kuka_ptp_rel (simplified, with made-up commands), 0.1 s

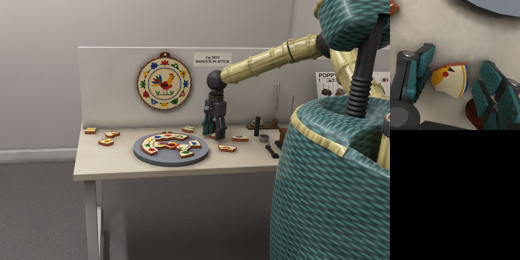R joints 120 29 39 83 -56 -62 -65, 867 -234 25, 0 1 -100, 99 14 0, 62. Torso joints 487. Base. Camera -505 822 711, 76 -53 -36, -56 -83 4

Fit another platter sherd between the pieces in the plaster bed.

GRIP(45.3)
